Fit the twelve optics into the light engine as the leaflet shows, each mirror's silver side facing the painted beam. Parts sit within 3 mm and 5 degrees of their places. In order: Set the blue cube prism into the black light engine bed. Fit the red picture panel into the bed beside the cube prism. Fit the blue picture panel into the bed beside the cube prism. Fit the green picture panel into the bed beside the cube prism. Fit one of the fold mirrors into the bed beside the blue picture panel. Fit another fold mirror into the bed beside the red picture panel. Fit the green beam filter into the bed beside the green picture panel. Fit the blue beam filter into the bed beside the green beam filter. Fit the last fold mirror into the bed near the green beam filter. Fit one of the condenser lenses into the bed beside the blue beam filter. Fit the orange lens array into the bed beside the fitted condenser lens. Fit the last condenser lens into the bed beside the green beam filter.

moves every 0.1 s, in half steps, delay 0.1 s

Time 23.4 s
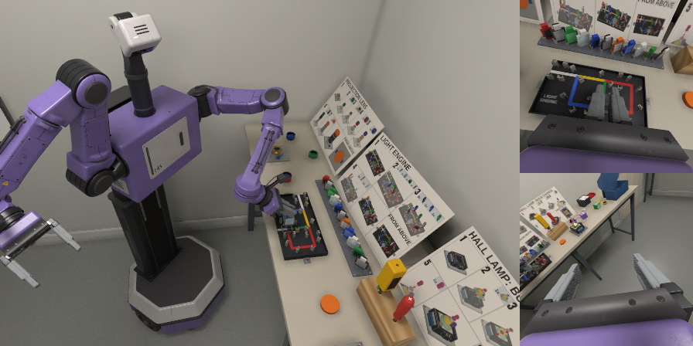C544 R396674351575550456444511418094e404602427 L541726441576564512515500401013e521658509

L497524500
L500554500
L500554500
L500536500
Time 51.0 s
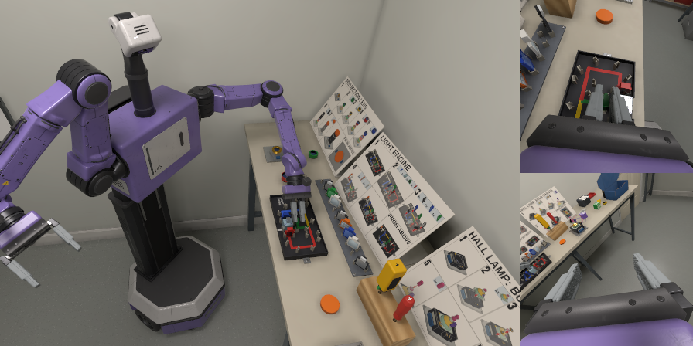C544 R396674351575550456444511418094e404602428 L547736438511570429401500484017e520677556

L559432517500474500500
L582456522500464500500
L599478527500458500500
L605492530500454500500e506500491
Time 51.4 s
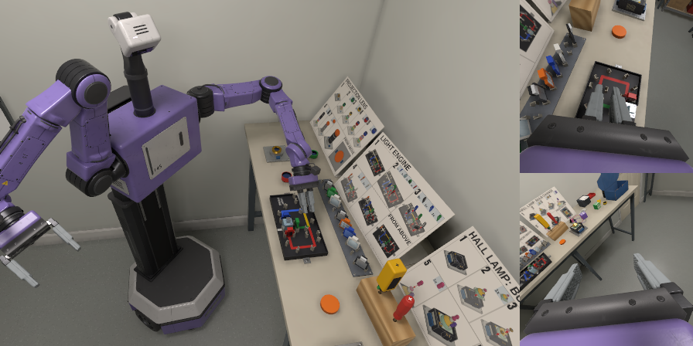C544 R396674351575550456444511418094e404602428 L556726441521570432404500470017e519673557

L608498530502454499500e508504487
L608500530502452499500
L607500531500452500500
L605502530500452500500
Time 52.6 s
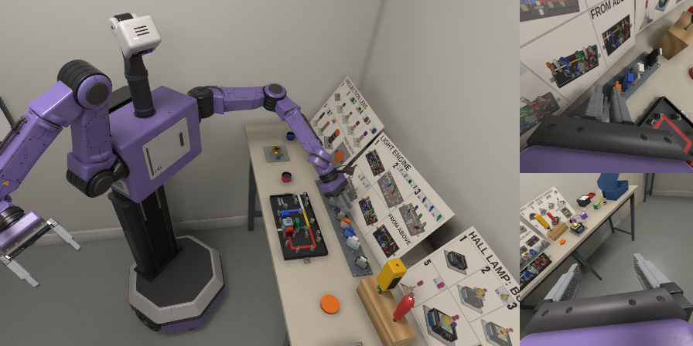C544 R396674351575550456444511418094e404603428 L593733450553570453434500425017e523676547

hold
hold
hold
L500504500
L502510499
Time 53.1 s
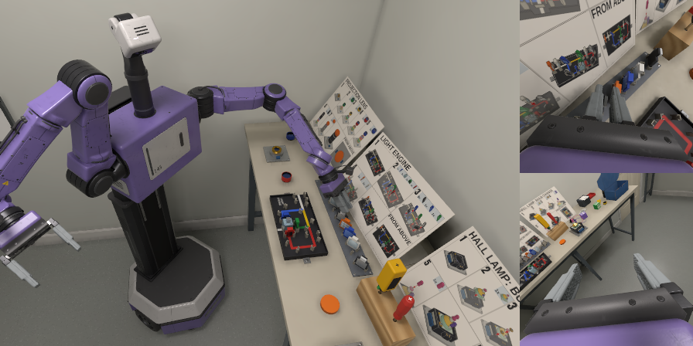C544 R396674351575550456444511418094e404603428 L593734450554570453434500425017e523676548

L502518499
L502522499
L500524500
L500520500
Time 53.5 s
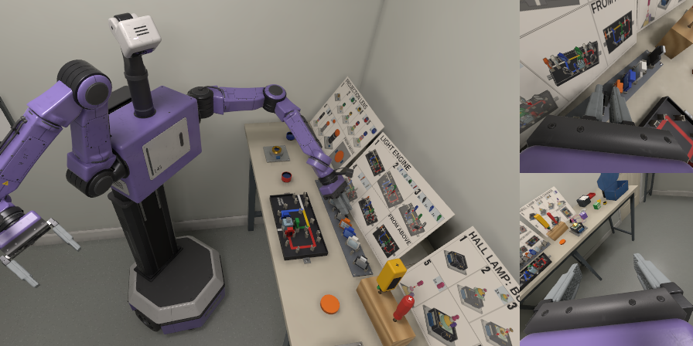C544 R396674351575550456444511418094e404603428 L593736450554570453434500425017e523677547

L500516500
L500512500
hold
hold
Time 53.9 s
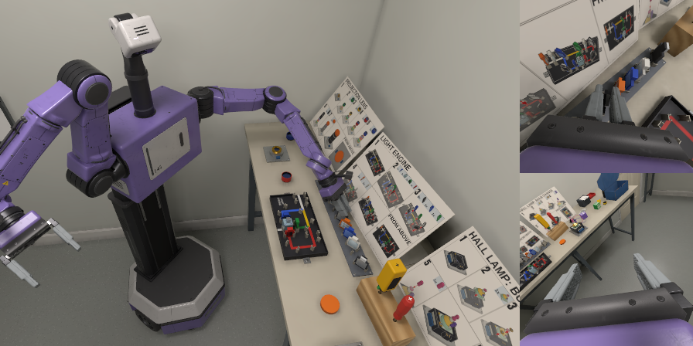C544 R396674351575550456444511418094e404603428 L593739450554570453434500425017e523678546

hold
L500500500500500500483
hold
hold
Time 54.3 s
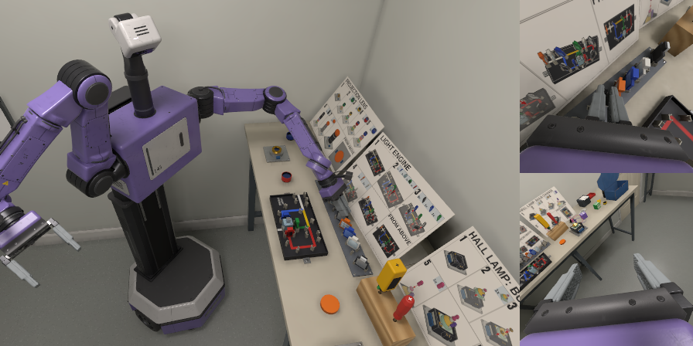C544 R396674351575550456444511418094e404603428 L593739450554570453434500425011e523678546

hold
L500496500
L498480501
L497456500
L496426501500498500500
L488404501500492500500
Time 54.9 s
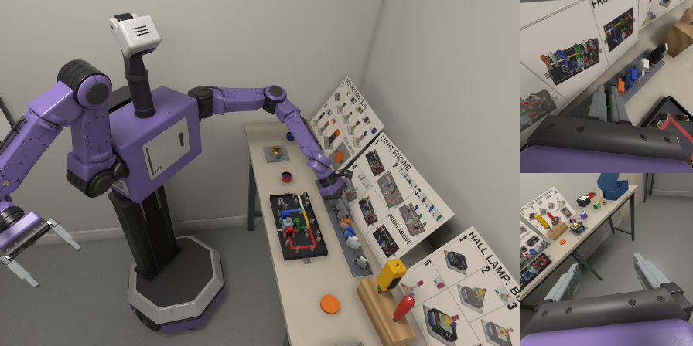C544 R396674351575550456444511418094e404603428 L593737450554570453434500425011e523677547

L475408506501480502500
L460428509501466502500e497470510
L451456511500458500500e500482500
L447474511500452500500
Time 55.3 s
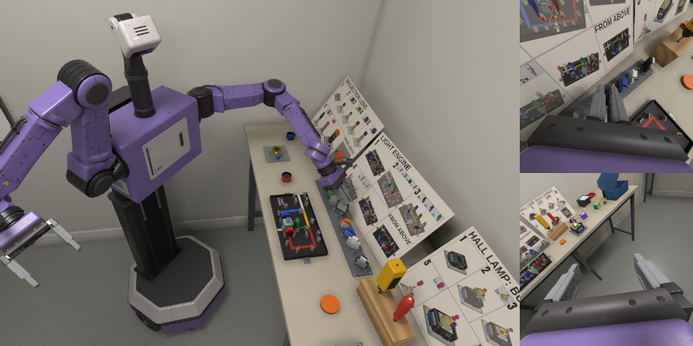C544 R396674351575550456444511418094e404603428 L590723451557570458441500419011e522671549

L447488511500450500500
L444494511500450500500
L442498512500450500500
L443500514499450498500
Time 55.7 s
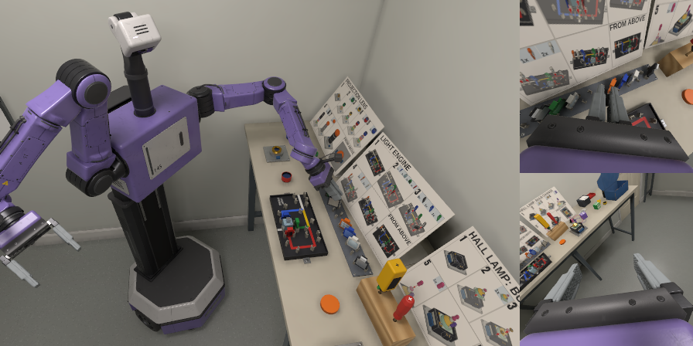C544 R396674351575550456444511418094e404602427 L581720453566570474464500407011e523669547

L442500512500450500500
L443502514500450500500
L442500512500450500500
L441502513502450499500
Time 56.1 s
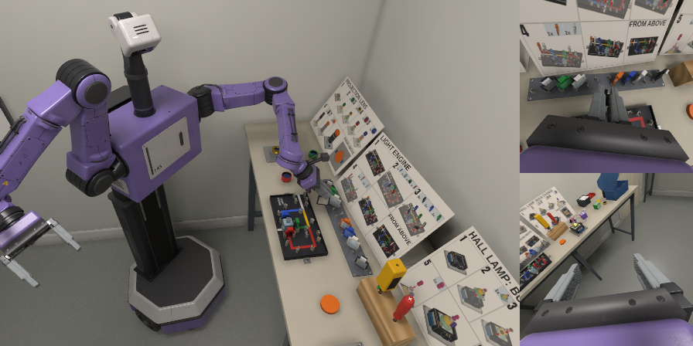C544 R396674351575550456444511418094e404602428 L572719455571570493491499400011e524666542

L439500512502450499500
L439502512501450502500
L439500512501450502500
L439500512501450502500
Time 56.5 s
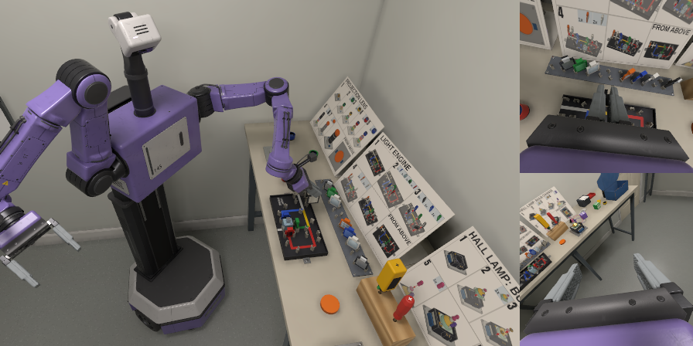C544 R396674351575550456444511418094e404602428 L563719458571570513518499402011e524662533

L439500512500450500500
L439500512500450500500
L438502513500450500500
L438502513500450500500
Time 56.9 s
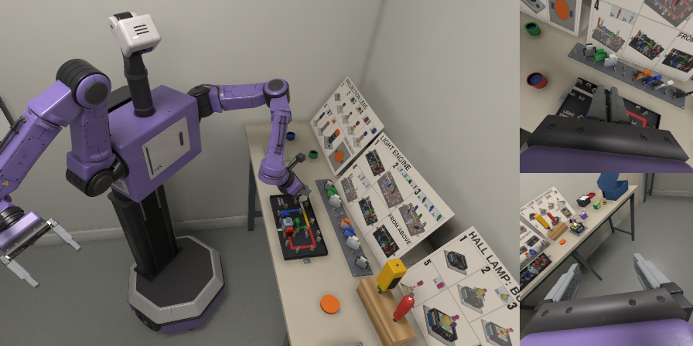C544 R396674351575550456444511418094e404602428 L553720460564570531545499411011e524659524

L439504512500450500500
L439512512500452500500
L444530511501454502500
L450548509501460502500
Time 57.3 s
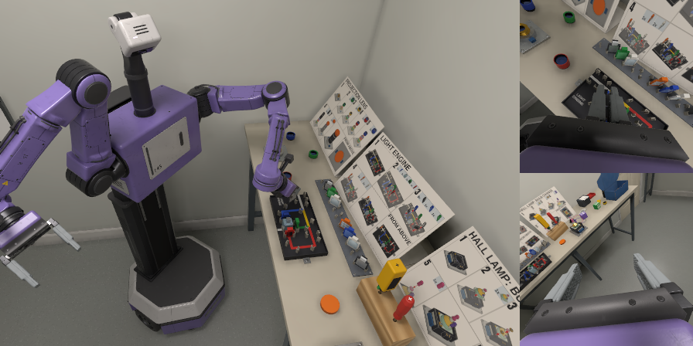C544 R396674351575550456444511418094e404602428 L543720462553570548568499426011e523657516

L466556507500472500500
L481556504500484500500
L492540503
hold
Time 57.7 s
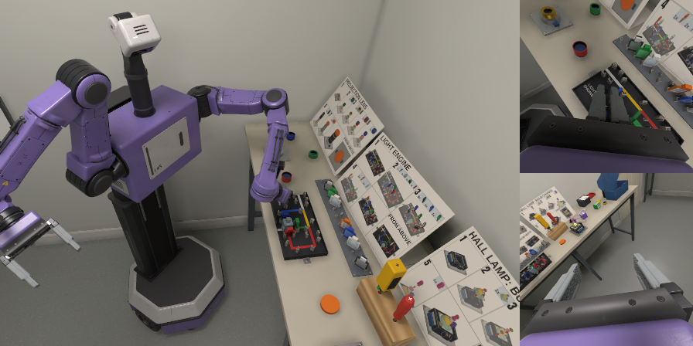C544 R396674351575550456444511418094e404602428 L537728463543570557580499440011e522662511

hold
hold
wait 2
L501502502
L501506502
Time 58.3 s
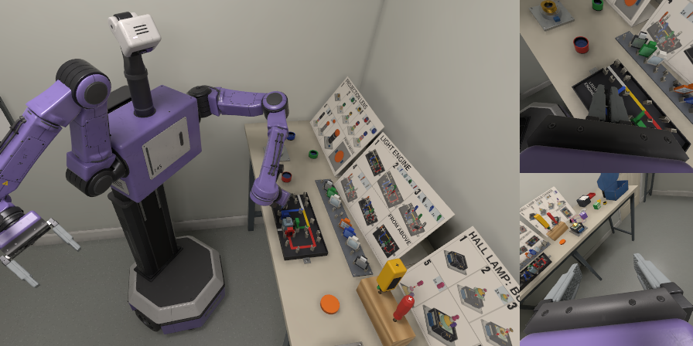C544 R396674351575550456444511418094e404602427 L536731464543570557581499441011e523664511

L501510502
L501516502
L500520500
L500526500
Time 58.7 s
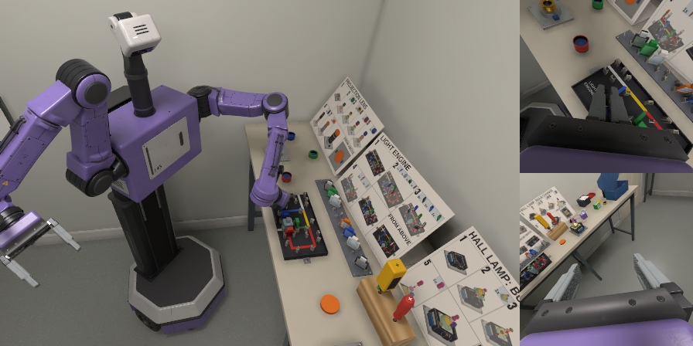C544 R396674351575550456444511418094e404602427 L536733464543570557581499441011e523665511

L500528500
L500526500
L500520500
L500514500
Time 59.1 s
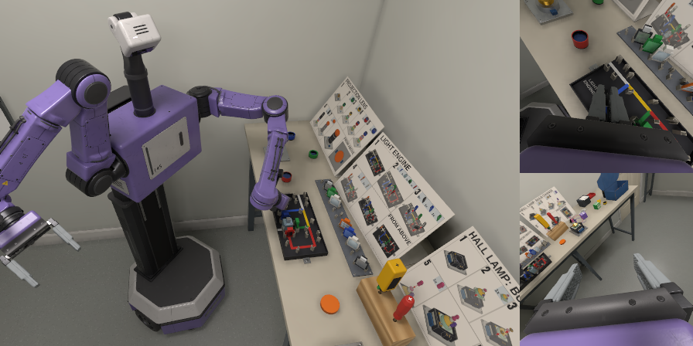C544 R396674351575550456444511418094e404602427 L536737464543570557581499441011e523668510

hold
L500504500
hold
hold
L500504500500502503510
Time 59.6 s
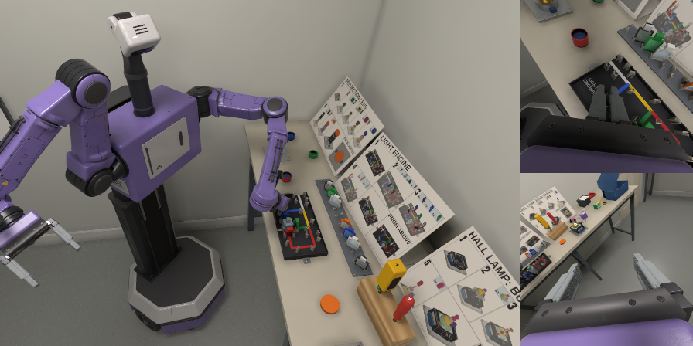C544 R396674351575550456444511418094e404602427 L536738464543570557581499441011e523669510

L500504500500502503506
hold
L500500500500500500500
L500488500
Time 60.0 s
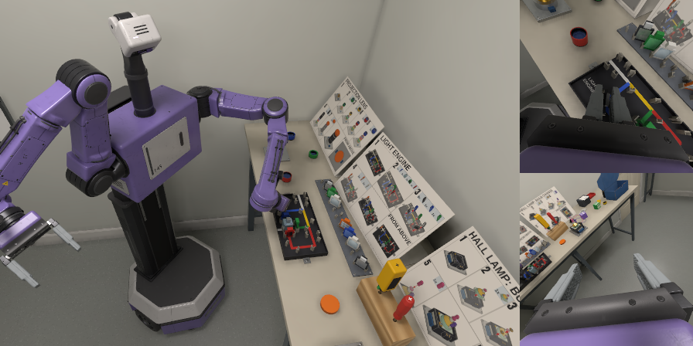C544 R396674351575550456444511418094e404602427 L536739464543570557580500440017e523670510

L500468500
L510446507
L527430517498500501500
L553434536497502502509
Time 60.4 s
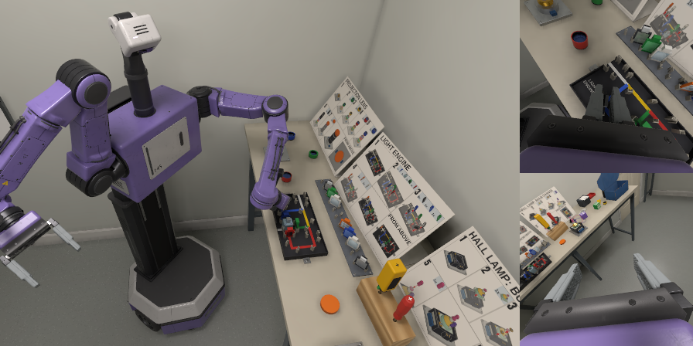C544 R396674351575550456444511418094e404602428 L537735464543570557580499440017e523667511

L579452551495504504500
L600476563494504505500
L612492570494506505500
L616498572494506505500
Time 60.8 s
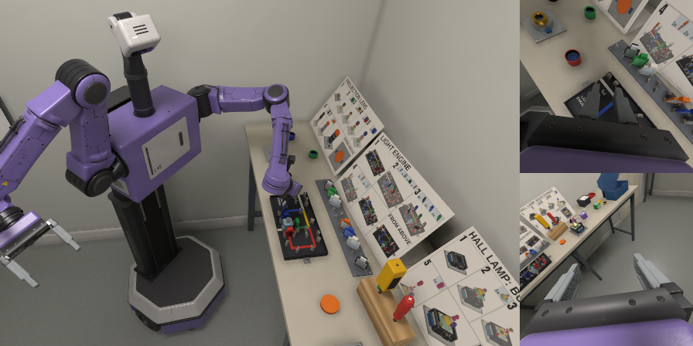C544 R396674351575550456444511418094e404602427 L548726471543572554579499439026e524661521

L614500573494506505500e501522576
L613500571492506503500
L613500571492506503500
L609510569492506503500
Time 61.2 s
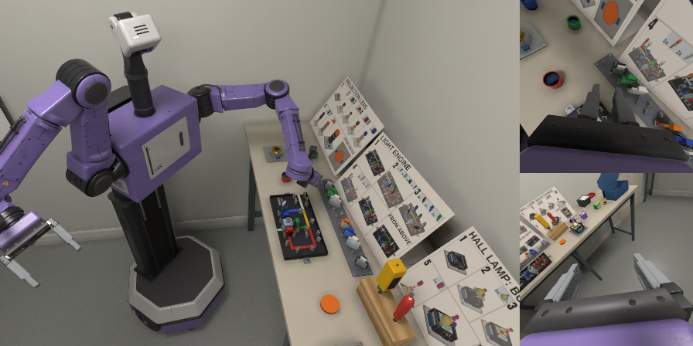C544 R396674351575550456444511418094e404602427 L566726482542576550577500437026e525664534

L600522563
L577538548497504502500
L548546529
L524542512
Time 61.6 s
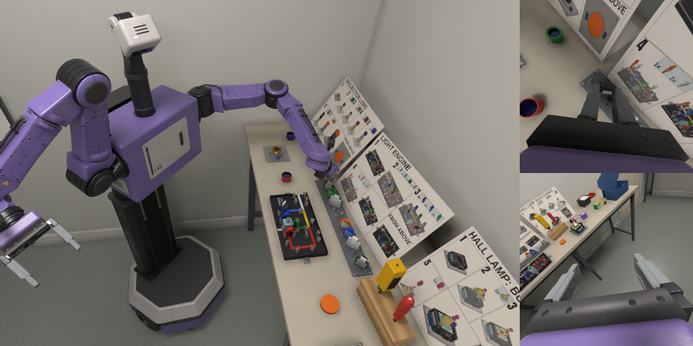C544 R396674351575550456444511418094e404602428 L583729492541578547576499435026e524668540

L507528503
hold
hold
hold
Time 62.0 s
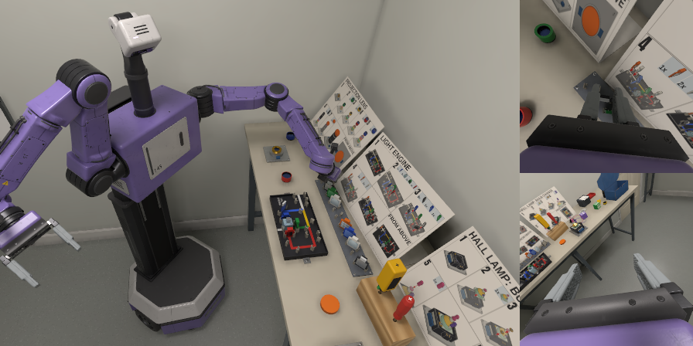C544 R396674351575550456444511418094e404602428 L586734493541578546575499434026e524671540

L500500500
hold
L501500502
L501502502
L501506502
L501510502
L502514499
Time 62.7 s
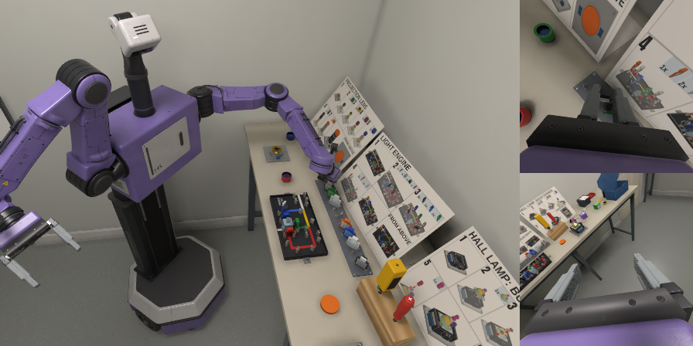C544 R396674351575550456444511418094e404602428 L586735494541578546575499434026e524671540

L502516499
L500518500
L500516500
L498512501
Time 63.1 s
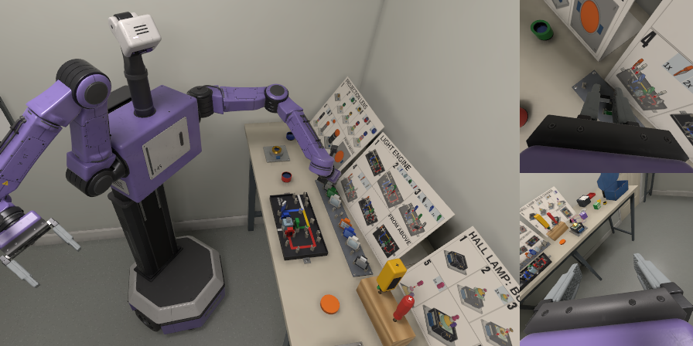C544 R396674351575550456444511418094e404602428 L586737493541578546575499434026e524672539

L500508500
hold
L500502500
hold
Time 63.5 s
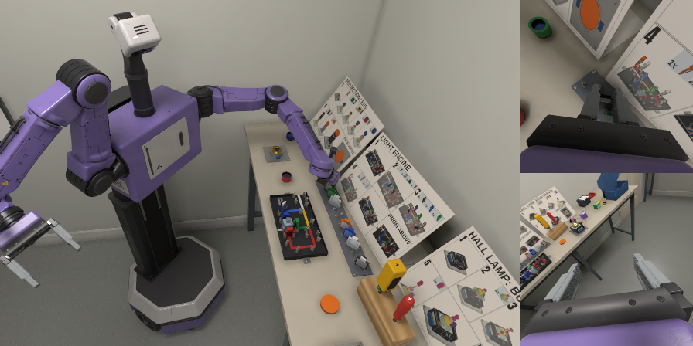C544 R396674351575550456444511418094e404602428 L586739494541578546575499434026e524673539

L500500500500500500474
hold
L500500500
hold
L500488500
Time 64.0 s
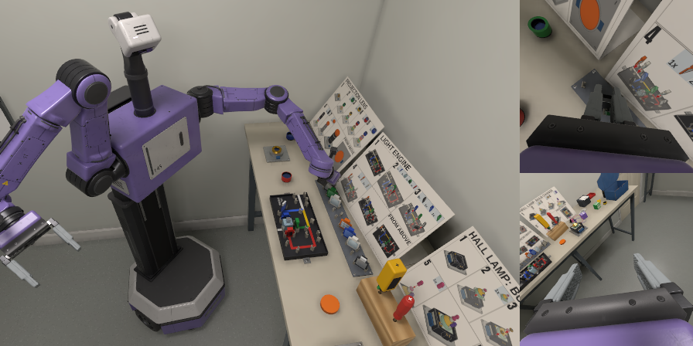C544 R396674351575550456444511418094e404602428 L586739494541578546575499434019e524673539

L500468500
L498438497500502500500
L495410494500508500500
L489402485500518500500
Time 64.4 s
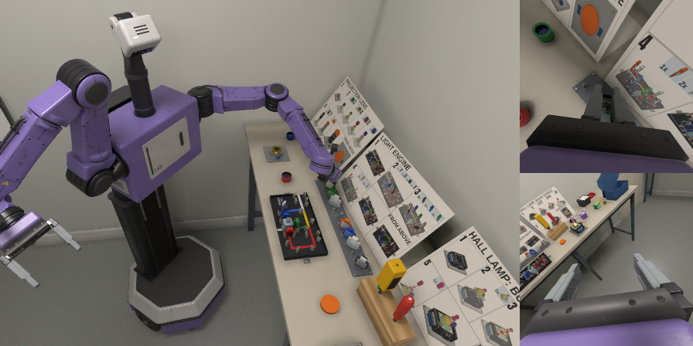C544 R396674351575550456444511418094e404602428 L586733493542578546575499433019e524671540

L484420475500530500500
L480446462500540500500
L478470456500548500500
L479482454500550500500
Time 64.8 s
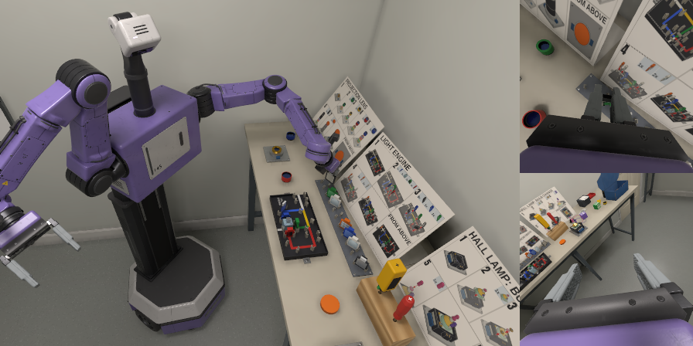C544 R396674351575550456444511418094e404602428 L584721489549578538562499422019e523665544

L477492455500552500500
L477496455500550500500
L477498455500552500500
L476500453500550500500
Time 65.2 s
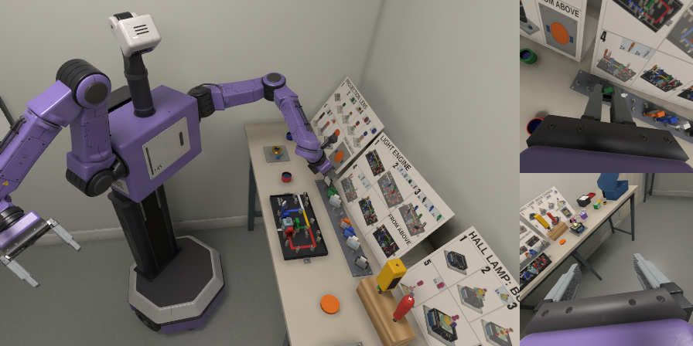C544 R396674351575550456444511418094e404602428 L580719482558578523538499407019e522664548

L476500453500552500500
L476500453500550500500
L476500453500552500500
L476500453500552500500e494516522
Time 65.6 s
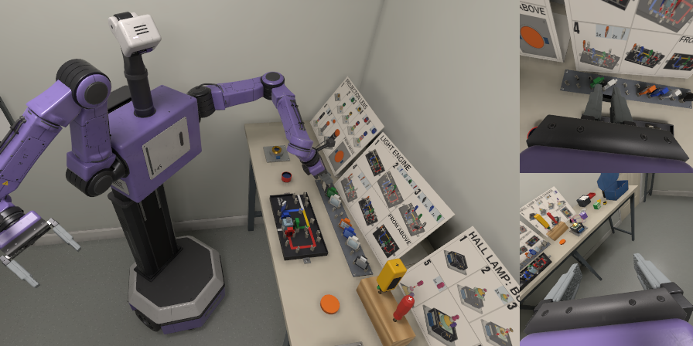C544 R396674351575550456444511418094e404602428 L576719474562578506510500400019e521665551

L474498454500552500500
L474498454500550500500
L474498454500550500500
L474500454500550500500
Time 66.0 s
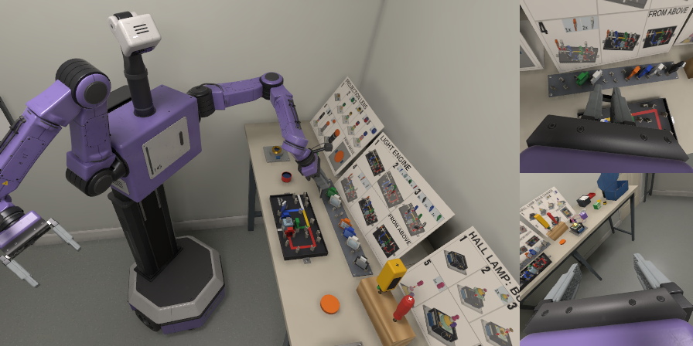C544 R396674351575550456444511418094e404602427 L572719467561578488481500402019e520667555

L474500454500552500500
L474500454500552500500
L474500454500552500500
L473500456500550500500
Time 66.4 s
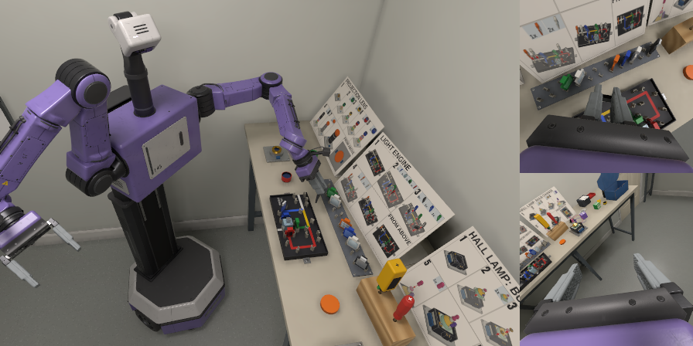C544 R396674351575550456444511418094e404602427 L568719459555578472454501411019e519668557

L472500454498550501500
L472498454497550500500
L473498453497552500500
L474498454500552500500
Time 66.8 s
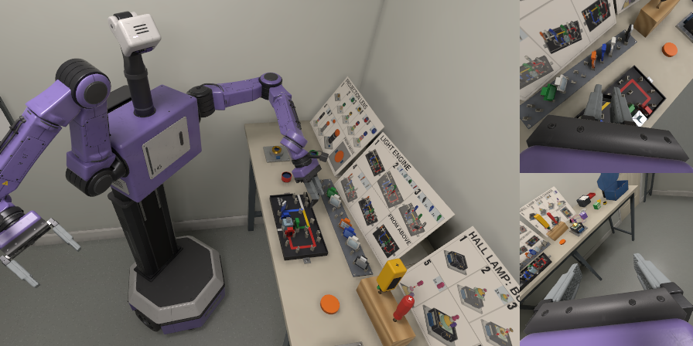C544 R396674351575550456444511418094e404602427 L563719452545578457431501428019e519669557

L473498456500552500500
L473498456500550500500
L471500457500550500500
L471500457500550500500
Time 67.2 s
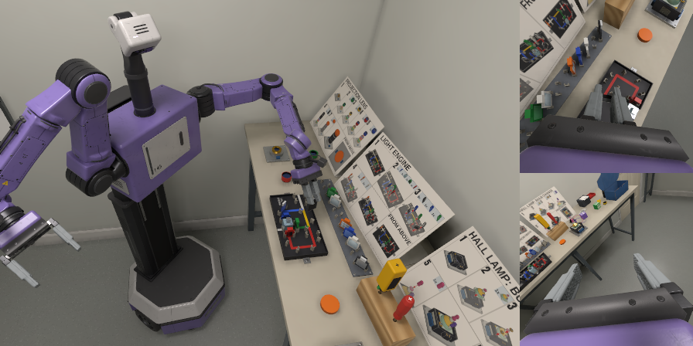C544 R396674351575550456444511418094e404602427 L558719445531578446413501451019e520669556

L471500457500552500500
L471498457500552500500
L472498454500552500500
L471498457500552500500e513514461
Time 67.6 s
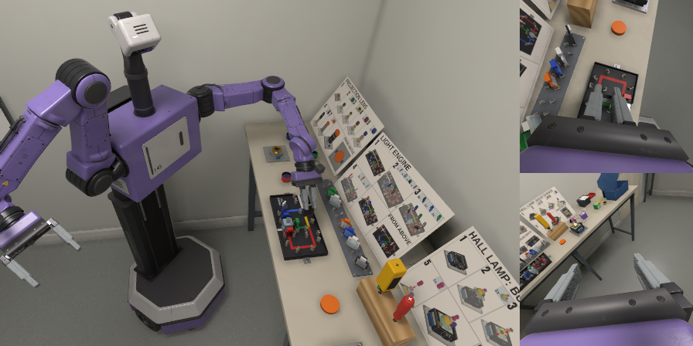C544 R396674351575550456444511418094e404602427 L554719438515579440403501477019e521670552

L471500457500552500500
L471498457497552500500
L471498457497550500500
L470498458500550500500
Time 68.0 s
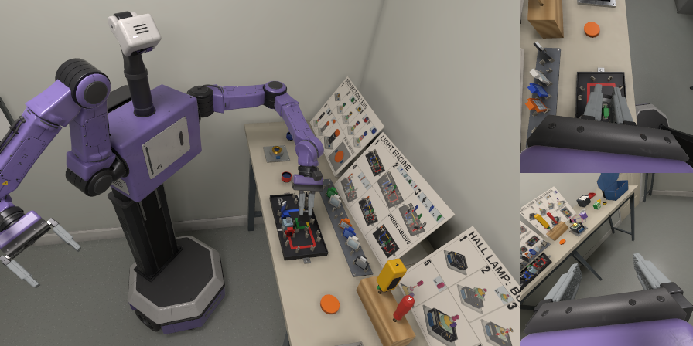C544 R396674351575550456444511418094e404602427 L549719431497579439400501506019e523672545

L470500458500550500500
L471504459500552500500
L472510458500552500500
L473520460500550500500
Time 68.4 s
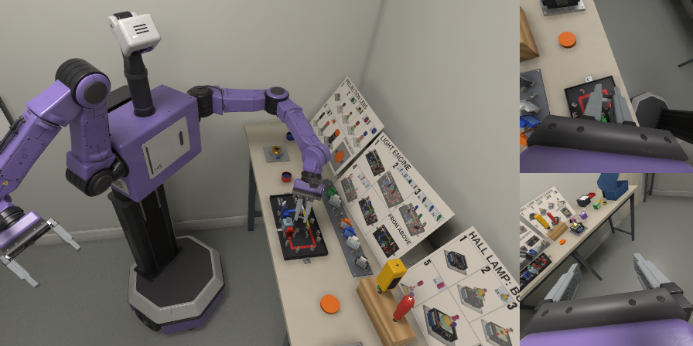C544 R396674351575550456444511418094e404602427 L544719424480579442406501534019e525673536

L475536462499548498500
L479550471499538498500
L486558481500524500500
L494548492
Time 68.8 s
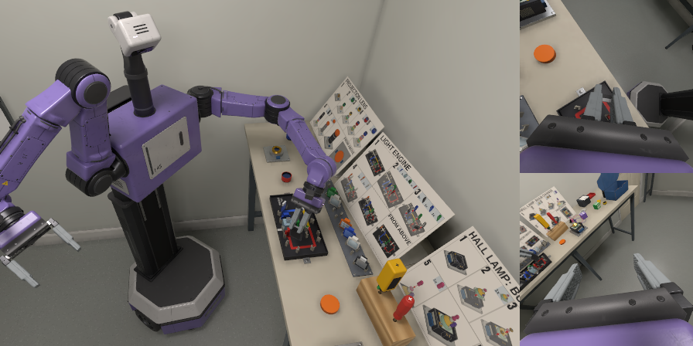C544 R396674351575550456444511418094e404602427 L540725418466579449418501557019e525675524

L498530497500504500500
hold
hold
hold
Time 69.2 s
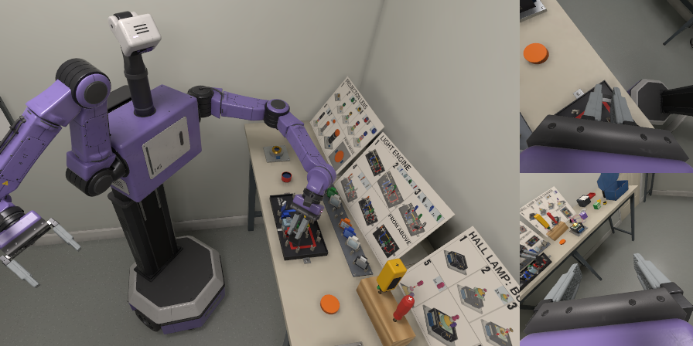C544 R396674351575550456444511418094e404602427 L540730417464579450419501559019e525678521

hold
L497502500
L497506500498500501500
L498510501
L498516501
L500520500
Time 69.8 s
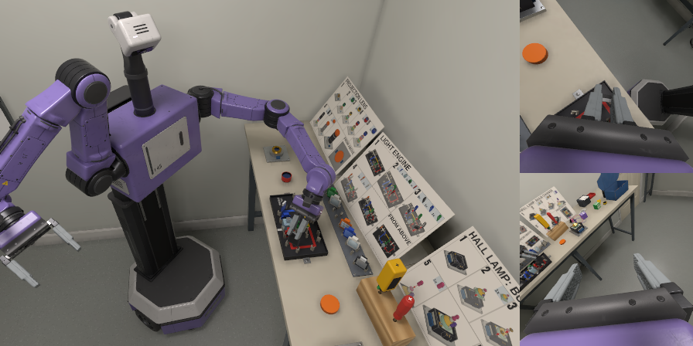C544 R396674351575550456444511418094e404602427 L539731417464579450419501559019e525678521

L500526500
L500528500
L500526500
L500522500
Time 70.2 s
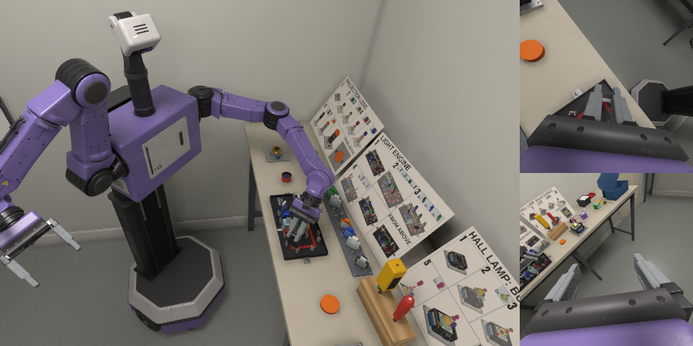C544 R396674351575550456444511418094e404602427 L539735417464579450419501559019e524680521

L500514500
L500508500
L500504500
hold
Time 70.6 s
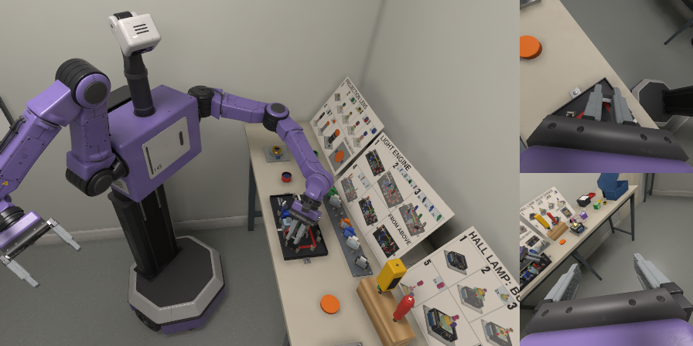C544 R396674351575550456444511418094e404602427 L539738417464579450419501559019e524681520

hold
L500500500500500500510
L500502500500500500507
hold
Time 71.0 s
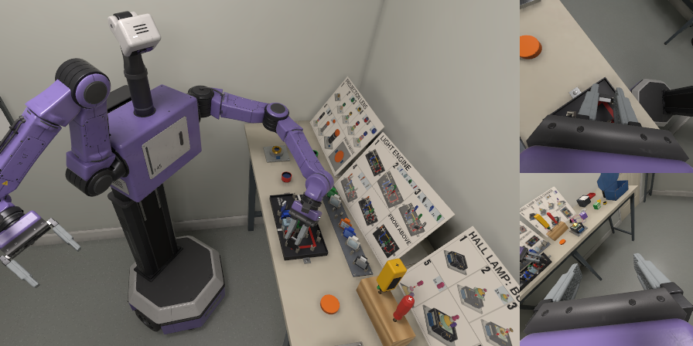C544 R396674351575550456444511418094e404602427 L539738417464579450419501559029e524682520

L500500500
L500486500
L500466500
L507444510500494500500
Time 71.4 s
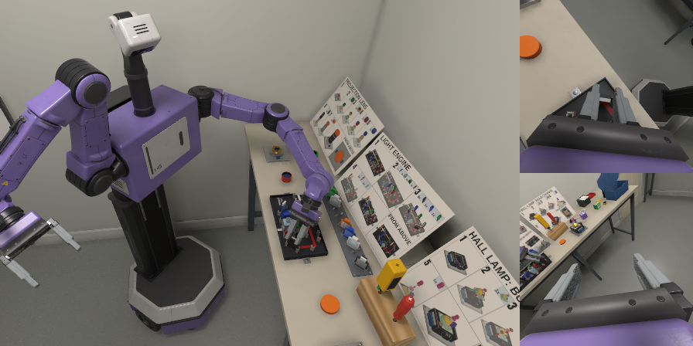C544 R396674351575550456444511418094e404602427 L539737417464579450419501559026e524682520

L519432526498482501500
L532440544497470502490
L543458560495460504500
L550478570494456505500
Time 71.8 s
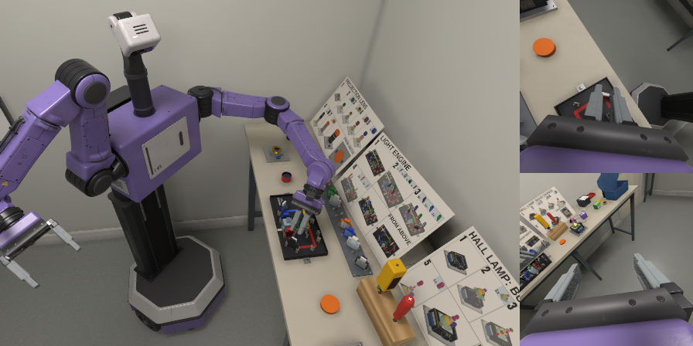C544 R396674351575550456444511418094e404602427 L542728421469578445414501550016e525677526

L554490572492452503500
L556498573492452503500
L554500572494452502500
L553500573493452500500
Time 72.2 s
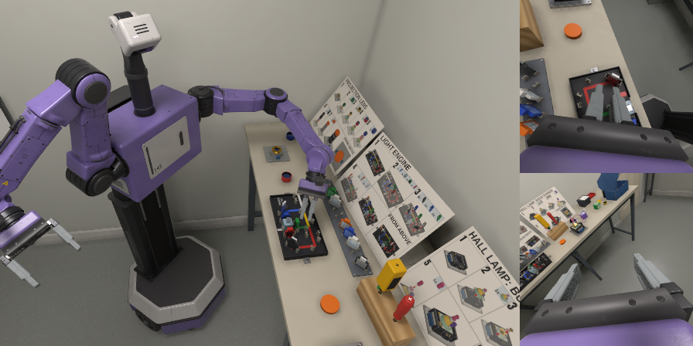C544 R396674351575550456444511418094e404602427 L551726433484575436403501526016e524677542

L553500573493452500500
L556500573493452500500
L556500573493452500500
L556500573493450500500
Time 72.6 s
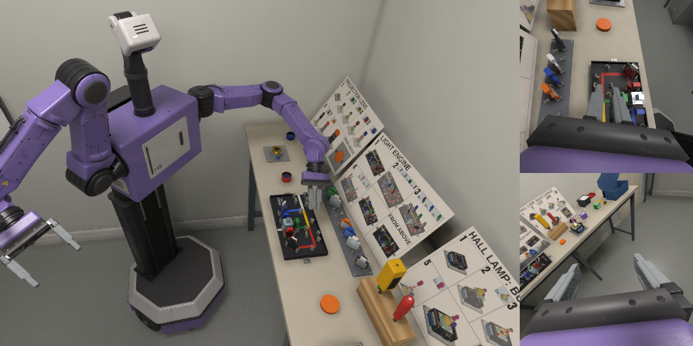C544 R396674351575550456444511418094e404602427 L561726445502572431400501499016e520677555

L556500573492450499500
L554500572492452499500
L554500572493452497500
L556500573493452497500
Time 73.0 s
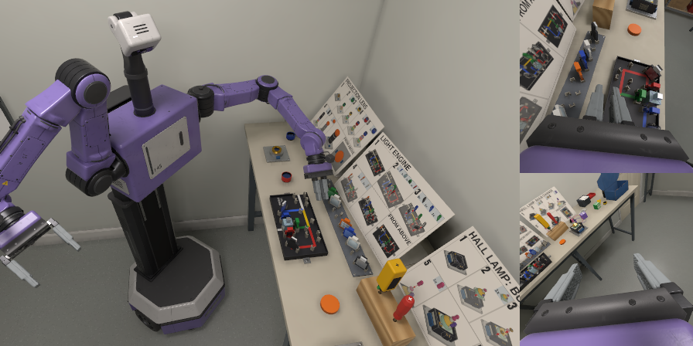C544 R396674351575550456444511418094e404602427 L570726456521569431404501471016e515676565

L556502573493450497500
L554502572492450496500
L554502572494450495500
L553508570495452496500
